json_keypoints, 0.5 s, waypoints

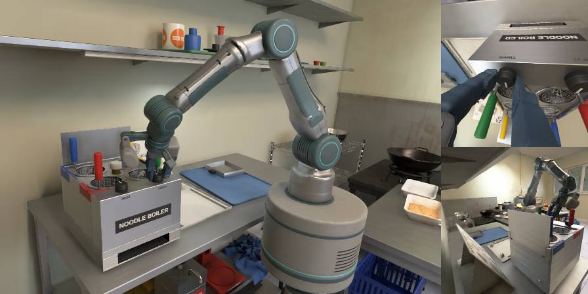R 204 531 258, 51 -5 -86, 10 100 0, 32. Base. Camera -630 805 602, 82 -51 -27, -51 -86 6
{"arm": {"points": [142.9, 536.3, 361.0, 201.6, 504.5, 258.0, 206.6, 556.6, 258.0]}, "base": [0.0, 0.0, 0.000]}

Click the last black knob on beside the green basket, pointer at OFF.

{"arm": {"points": [142.8, 536.9, 356.9, 202.8, 520.8, 253.7, 204.9, 541.9, 253.7]}, "base": [0.0, -0.1, 0.000]}
